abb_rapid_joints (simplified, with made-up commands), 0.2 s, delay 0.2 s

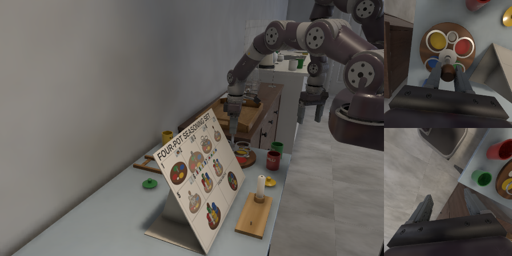R joints 17 21 36 131 1 -8 25, 257 -251 172, 0 0 -100, 68 73 0, 76. L joints -28 63 16 57 0 45 47, 518 -51 136, -1 1 -100, -32 95 1, 33. Torso joints 840. Base. Camera 60 983 582, 51 -78 -37, -84 -55 1
T_ROB_R: MoveAbsJ [17.3,21.1,35.6,131.3,0.7,-8.2,24.8], v10, fine, tool0;
T_ROB_R: g_MoveTo 76.1;
T_ROB_L: MoveAbsJ [-27.7,63.4,15.6,56.8,-0.3,44.5,46.7], v10, fine, tool0;
T_ROB_L: g_MoveTo 33.2;
Set_torso [839.7];
Set_base [0.0,0.0,0.0];

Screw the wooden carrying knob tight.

T_ROB_R: MoveAbsJ [17.4,21.2,35.6,131.2,0.6,-8.1,24.8], v10, fine, tool0;
T_ROB_L: MoveAbsJ [-27.7,63.9,15.4,55.9,-0.2,45.1,-4.7], v20, fine, tool0;
T_ROB_L: g_MoveTo 30.7;
Set_base [0.1,0.1,0.0];
